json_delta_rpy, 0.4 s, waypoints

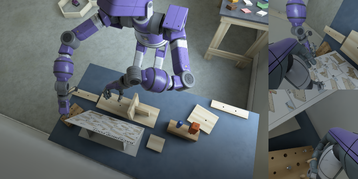R 683 -320 86, 11 -23 -97, 90 44 0, 0, tips 18 36 105, 19 54 108, 7 45 62, -10 42 56. L 542 15 327, 50 0 -87, 10 99 6, 44, tips 16 -17 125, 21 -76 126, 4 -76 125, -13 -77 122. Base. Camera 797 311 1194, -35 -22 -91, -38 92 -8

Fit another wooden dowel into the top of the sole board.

{"right": {"position": {"x": -50.9, "y": -9.9, "z": 110.1}, "rotation": {"roll": 1.1, "pitch": -0.9, "yaw": 18.7}, "thumb": {"thumb_x": 0.2, "thumb_y": 4.7, "thumb_z": -2.1}, "index": {"index_x": 1.0, "index_y": -5.0, "index_z": -2.6}, "middle": {"middle_x": 0.0, "middle_y": 0.0, "middle_z": -0.1}, "ring": {"ring_x": 0.0, "ring_y": 0.0, "ring_z": -0.1}}, "left": {"position": {"x": -0.1, "y": -0.3, "z": -0.1}, "thumb": {"thumb_x": -0.2, "thumb_y": 0.7, "thumb_z": 0.0}, "index": {"index_x": 0.8, "index_y": -0.5, "index_z": 0.0}, "middle": {"middle_x": 0.0, "middle_y": -0.4, "middle_z": 0.0}, "ring": {"ring_x": 0.0, "ring_y": -0.1, "ring_z": 0.0}}}
